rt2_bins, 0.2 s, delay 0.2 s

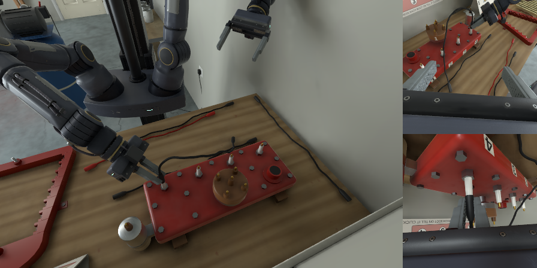R 604 139 135, 31 70 -64, -91 40 0, 13. L 305 403 330, 66 -54 -52, -62 -78 3, 110. Base. Camera 884 230 628, -65 7 -76, 11 99 -1

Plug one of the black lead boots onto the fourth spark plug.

0 128 128 128 128 128 128 198 128 128 128 128 128 128 0 128 128 128
